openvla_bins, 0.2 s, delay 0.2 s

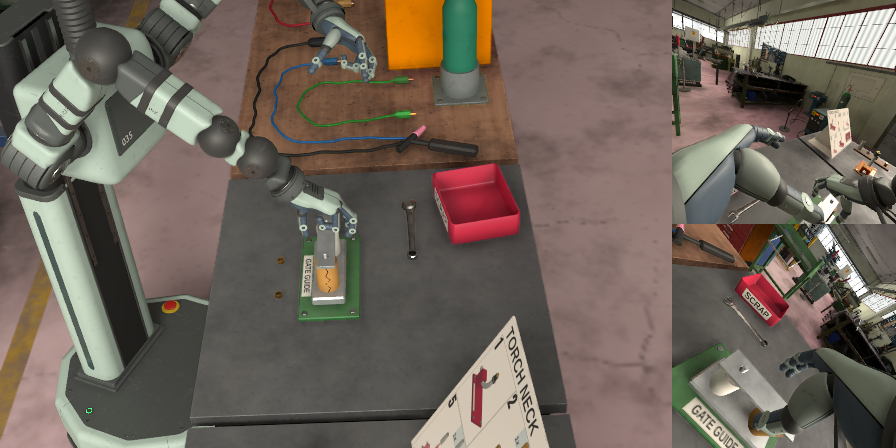R -18 11 1735, 8 75 65, 100 -6 -5, 61, tips 13 4 105, 20 78 106, 5 78 105, -8 34 56. L 5 -268 1746, -24 90 -36, -95 -14 27, 81, tips 13 11 103, 20 -89 104, 5 -89 105, -9 -33 56. Base. Camera 1247, -8 -76 -65

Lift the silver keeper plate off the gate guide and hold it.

129 132 132 128 128 128 149 128 130 128 128 128 128 128 127 128 128 128 128 128 128 128 128 128 128 255 128 128 128 128 128 128 128 128 128 128 128 128 128 128 128
